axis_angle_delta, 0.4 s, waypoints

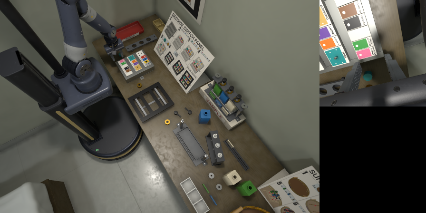R 291 98 98, 1 -1 -100, -100 0 -1, 49. Base. Camera 132 -761 1122, 19 37 -91, 86 -51 -3

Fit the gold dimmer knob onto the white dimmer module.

position: -1.4 16.2 -2.9; rotation: 0.69 0.73 -0.04 0.7; gripper: 3.8
base: 0.0 0.0 0.0
